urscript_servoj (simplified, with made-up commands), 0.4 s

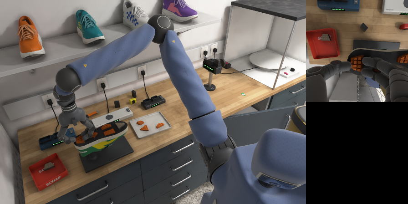R joints -16 137 21 110 -70 41 -65, 642 -473 949, 1 0 -100, -95 -31 -1, 26, tips 0 -26 159, 15 22 161, -15 23 161. Torso joints 372. Base. Camera 415 306 1680, -13 -79 -59, -98 19 -4
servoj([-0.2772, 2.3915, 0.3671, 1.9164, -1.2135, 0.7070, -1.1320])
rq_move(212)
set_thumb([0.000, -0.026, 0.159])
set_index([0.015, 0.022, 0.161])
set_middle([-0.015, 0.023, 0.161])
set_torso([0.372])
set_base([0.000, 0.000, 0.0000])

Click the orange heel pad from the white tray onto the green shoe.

servoj([-0.2918, 2.3830, 0.3638, 1.9245, -1.2017, 0.6926, -1.1234])
rq_move(236)
set_thumb([0.000, -0.009, 0.150])
set_index([0.015, 0.006, 0.153])
set_middle([-0.015, 0.007, 0.154])
set_torso([0.371])
set_base([0.000, 0.000, 0.0002])
